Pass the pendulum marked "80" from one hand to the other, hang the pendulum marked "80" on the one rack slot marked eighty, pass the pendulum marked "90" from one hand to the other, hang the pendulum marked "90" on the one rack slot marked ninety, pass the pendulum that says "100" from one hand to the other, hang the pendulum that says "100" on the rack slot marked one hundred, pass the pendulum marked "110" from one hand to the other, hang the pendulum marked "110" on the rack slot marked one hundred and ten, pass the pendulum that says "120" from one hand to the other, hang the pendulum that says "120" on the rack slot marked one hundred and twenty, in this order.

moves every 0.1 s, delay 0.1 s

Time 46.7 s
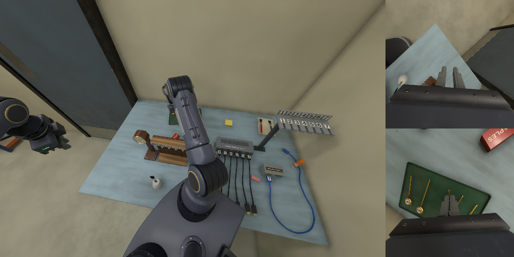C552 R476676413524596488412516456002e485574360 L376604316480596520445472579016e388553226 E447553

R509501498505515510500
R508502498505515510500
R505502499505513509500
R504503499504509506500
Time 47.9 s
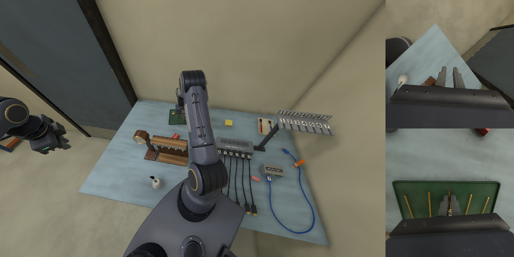C552 R481681413500600494401500487013e496569360 L376604316480596520445472579016e388553226 E447553

hold
hold
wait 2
R500496500501504500500
R500492503502509499500
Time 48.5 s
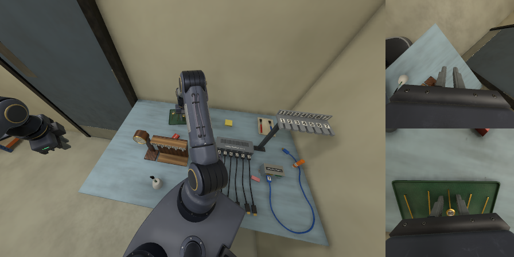C552 R481681413500600494401500487031e496569360 L376604316480596520445472579016e388553226 E447553

R500490506502514499500
R500491508502516500500
R499495510503517500500
R499497511503518500500
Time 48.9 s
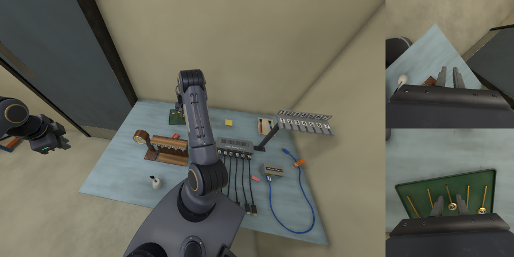C552 R481678416500600497400500507031e495568359 L376604316480596520445472579016e388553226 E447553

R499499512503518500500
R499499513503518500500
R499501511502516499500
R499501508502513499500
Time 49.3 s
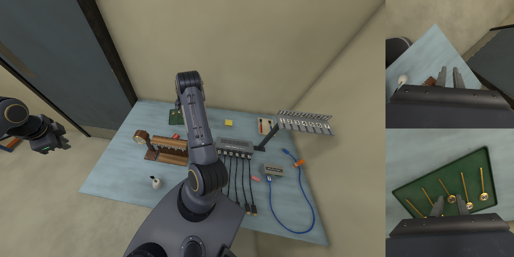C552 R481678421500600501405500532031e493570360 L376604316480596520445472579016e388553226 E447553

R500502505502508500500
R500504503501504500500
R501507502
R500508500
